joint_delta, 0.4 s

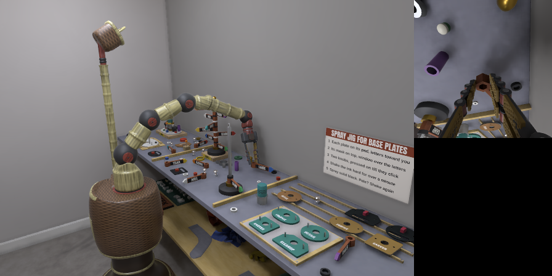R joints -9 41 20 53 -25 72 110, 782 2 66, -1 -41 -91, 100 -3 0, 30. Torso joints 85. Base. Camera 23 -1661 761, 26 92 -28, 96 -29 -5

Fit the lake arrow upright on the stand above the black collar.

R495406500557495481370491 B500500500
